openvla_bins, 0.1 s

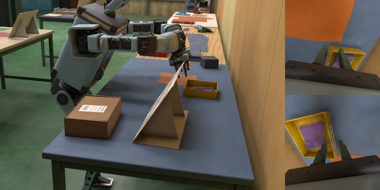R 238 -118 1983, 24 93 29, -95 17 26, 34. L 269 -165 2110, 23 93 27, 95 -16 -26, 34. Base. Camera 662, 3 -94 -34

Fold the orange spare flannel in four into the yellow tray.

126 125 136 127 125 132 78 125 124 140 130 126 131 79 128 128 128
